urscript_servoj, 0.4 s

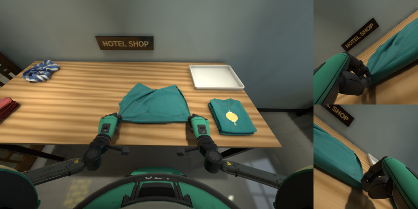R joints 5 63 -62 133 -50 -67 99, 370 -173 830, 57 -1 -82, 82 -2 57, 0, tips 16 51 120, 19 57 126, 3 54 124, -13 50 122, -28 53 109. L joints 7 69 -62 133 -50 -63 105, 376 197 829, 57 -1 -82, -82 1 -57, 0, tips 17 -47 122, 22 -60 126, 4 -54 124, -12 -52 122, -27 -54 109. Torso joints 278. Base. Head 0 48. Camera 117 0 1323, 60 0 -80, 0 -100 0
servoj([0.0892, 1.1029, -1.0746, 2.3266, -0.8781, -1.1609, 1.7345]) # right
rq_move(255) # right
set_thumb([0.016, 0.051, 0.120]) # right
set_index([0.019, 0.057, 0.126]) # right
set_middle([0.003, 0.054, 0.124]) # right
set_ring([-0.013, 0.050, 0.122]) # right
set_little([-0.028, 0.053, 0.109]) # right
servoj([0.1197, 1.2083, -1.0866, 2.3168, -0.8788, -1.0952, 1.8311]) # left
rq_move(255) # left
set_thumb([0.017, -0.047, 0.122]) # left
set_index([0.022, -0.060, 0.126]) # left
set_middle([0.004, -0.054, 0.124]) # left
set_ring([-0.012, -0.052, 0.122]) # left
set_little([-0.027, -0.054, 0.109]) # left
set_torso([0.278])
set_base([0.000, 0.000, 0.0000])
set_head([0.0005, 0.8389])

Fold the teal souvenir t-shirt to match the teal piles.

servoj([0.0931, 1.1207, -1.0655, 2.3420, -0.8419, -1.1568, 1.7245]) # right
set_thumb([0.017, 0.055, 0.117]) # right
set_index([0.020, 0.046, 0.122]) # right
set_middle([0.004, 0.052, 0.123]) # right
set_ring([-0.013, 0.053, 0.122]) # right
set_little([-0.028, 0.056, 0.109]) # right
servoj([0.1258, 1.2218, -1.0808, 2.3316, -0.8417, -1.0936, 1.8081]) # left
rq_move(254) # left
set_thumb([0.017, -0.056, 0.118]) # left
set_index([0.020, -0.048, 0.122]) # left
set_middle([0.005, -0.053, 0.124]) # left
set_ring([-0.012, -0.055, 0.122]) # left
set_little([-0.027, -0.057, 0.109]) # left
set_base([0.000, 0.000, 0.0001])
